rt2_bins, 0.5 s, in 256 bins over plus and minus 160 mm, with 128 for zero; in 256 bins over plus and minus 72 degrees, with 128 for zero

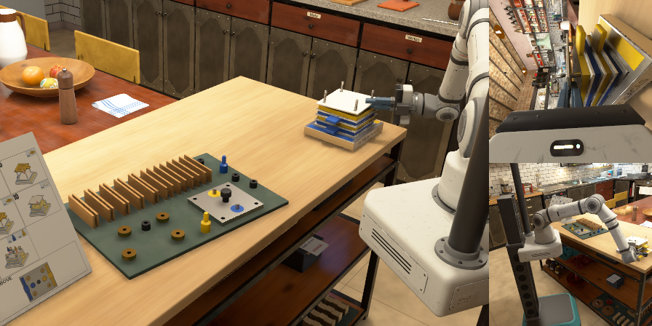R 666 -152 112, 54 84 -8, -2 -8 -100, 3. Base. Camera -692 854 775, 80 -36 -48, -38 -92 5

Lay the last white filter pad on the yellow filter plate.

0 128 128 128 128 129 128 213 128 128 128
